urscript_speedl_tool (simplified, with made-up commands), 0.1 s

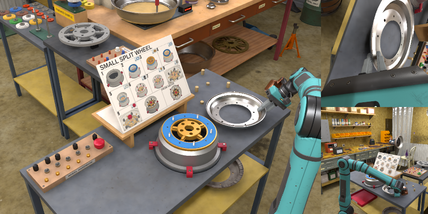R 483 975 1275, -62 78 3, -78 -62 4, 13. Base. Camera 986, 1 60 80, 100 -2 0

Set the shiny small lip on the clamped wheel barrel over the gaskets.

speedl(in_tool([-0.002, 0.003, -0.009, 0.00, 0.00, 0.00]), a=5)
rq_move(235)
set_base([0.000, 0.000, 0.00])
